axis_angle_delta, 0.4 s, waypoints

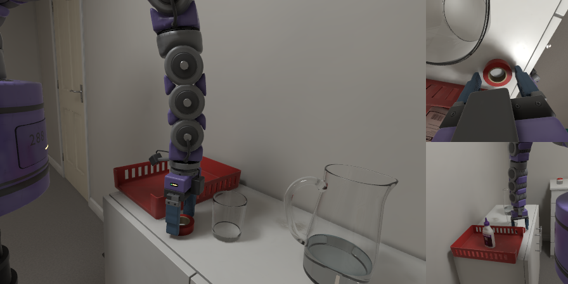R 490 -119 823, -1 0 -100, -57 -82 1, 77. Camera 400 -610 1134, 29 93 -23, 96 -28 8

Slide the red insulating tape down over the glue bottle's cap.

position: 0.1 -0.1 -0.6; rotation: -0.10 -0.48 0.87 0.6; gripper: 7.2
